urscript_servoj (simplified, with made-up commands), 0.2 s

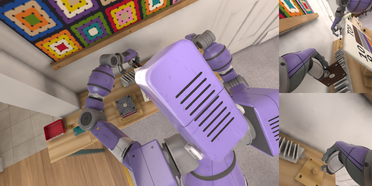R joints 53 29 -10 108 21 -93 25, 557 -271 116, 0 0 -100, 98 -17 0, 13, tips 15 33 124, 24 61 126, 7 61 125, -10 41 65. L joints 100 37 -73 80 96 -54 -29, 603 65 159, 5 -13 -99, -43 89 -14, 2, tips 15 -39 124, 24 -56 125, 6 -56 125, -10 -41 59. Torso joints 426. Base. Camera 108 123 926, 37 0 -93, -40 -90 -16
right: servoj([0.9295, 0.5065, -0.1694, 1.8889, 0.3587, -1.6314, 0.4314])
right: rq_move(221)
right: set_thumb([0.015, 0.033, 0.124])
right: set_index([0.024, 0.061, 0.126])
right: set_middle([0.007, 0.061, 0.125])
right: set_ring([-0.010, 0.041, 0.065])
left: servoj([1.7467, 0.6398, -1.2737, 1.3962, 1.6838, -0.9422, -0.5077])
left: rq_move(249)
left: set_thumb([0.015, -0.039, 0.124])
left: set_index([0.024, -0.056, 0.125])
left: set_middle([0.006, -0.056, 0.125])
left: set_ring([-0.010, -0.041, 0.059])
set_torso([0.426])
set_base([0.000, 0.000, 0.0000])

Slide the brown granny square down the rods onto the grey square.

right: servoj([0.9287, 0.5059, -0.1703, 1.8878, 0.3577, -1.6304, 0.4315])
right: rq_move(222)
right: set_thumb([0.015, 0.034, 0.124])
right: set_ring([-0.010, 0.041, 0.066])
left: servoj([1.7886, 0.6592, -1.2713, 1.3949, 1.7161, -0.9955, -0.4083])
left: rq_move(255)
left: set_thumb([0.017, -0.051, 0.119])
left: set_index([0.022, -0.050, 0.123])
left: set_middle([0.006, -0.050, 0.122])
left: set_ring([-0.010, -0.041, 0.057])
